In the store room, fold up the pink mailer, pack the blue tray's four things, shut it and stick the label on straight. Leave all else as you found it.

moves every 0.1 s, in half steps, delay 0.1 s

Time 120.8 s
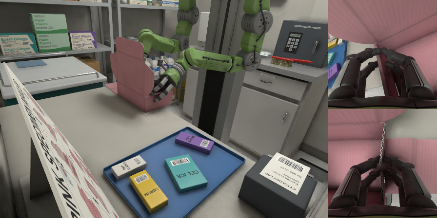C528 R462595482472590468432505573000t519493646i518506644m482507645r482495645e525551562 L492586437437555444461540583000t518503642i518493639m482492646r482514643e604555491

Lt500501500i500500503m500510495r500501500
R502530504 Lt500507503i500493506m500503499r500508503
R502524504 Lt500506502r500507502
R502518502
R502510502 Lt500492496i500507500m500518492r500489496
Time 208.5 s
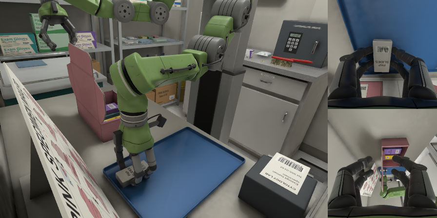C528 R406539438530588462579500562044t518470646i518530646m482530647r482469646e453508497 L485596342500600500561500421037t518526647i518473647m482472647r482526647e534531403

Lt500487496i500519494m500519494r500483494
Lt500481494i500527490m500527490r500476491
hold
Li500525491m500525491
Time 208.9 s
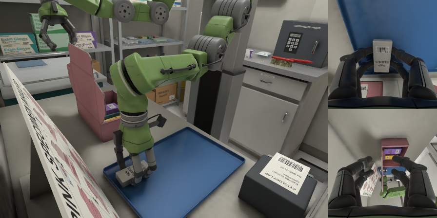C528 R406539438530588462579500562044t518470646i518530646m482530647r482469646e453508497 L485596342500600500561500421035t518524646i518474646m482474646r482524646e534531403

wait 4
L500496504
hold
hold
L502498502
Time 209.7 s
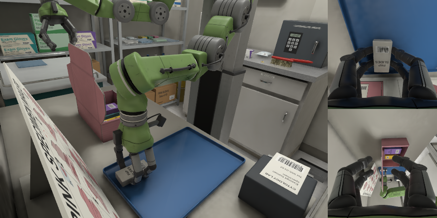C528 R406539438530588462579500562044t518470646i518530646m482530647r482469646e453508497 L485596342500600500561500421034t518524646i518474646m482474646r482524646e534531403

hold
L502496502
L504484504
L505470506
L502444518
L500424536
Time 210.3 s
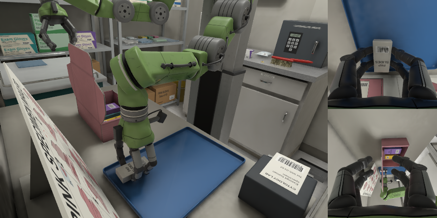C528 R406539438530588462579500562044t518470646i518530646m482530647r482469646e453508497 L485592343500600500561500421034t518524646i518474646m482474646r482524646e534532403

L498420561
L496432581
L492446595502498498500
L486456602
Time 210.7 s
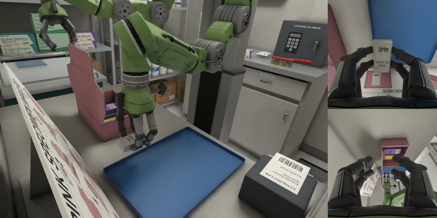C528 R406539438530588462579500562044t518470646i518530646m482530647r482469646e453508497 L484578355499600499561500421034t518524646i518474646m482474646r482524646e535535410

L478466603502498500500
L468472602
L456482599
L445492596
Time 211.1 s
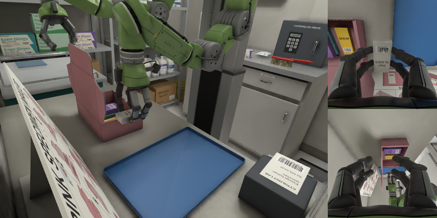C528 R406539438530588462579500562044t518470646i518530646m482530647r482469646e453508497 L479571376499600499562500422034t518524646i518474646m482474646r482524646e536537420

L437502593
L436510587
L443522574502498500500
L456538561
